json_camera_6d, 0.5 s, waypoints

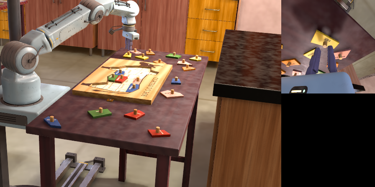R -69 -246 2173, -6 94 34, -53 -32 78, 20. Base. Camera 575, 5 -94 -35
{"arm": {"position": [-0.069, -0.246, 2.173], "rotation": [-0.844, 0.140, -0.517, -0.533, -0.319, 0.784], "gripper": 0.020}, "base": [0.000, 0.000, 0.000]}

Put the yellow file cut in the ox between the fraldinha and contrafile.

{"arm": {"position": [-0.069, -0.224, 2.178], "rotation": [-0.845, 0.139, -0.517, -0.533, -0.319, 0.784], "gripper": 0.020}, "base": [0.000, 0.000, 0.000]}
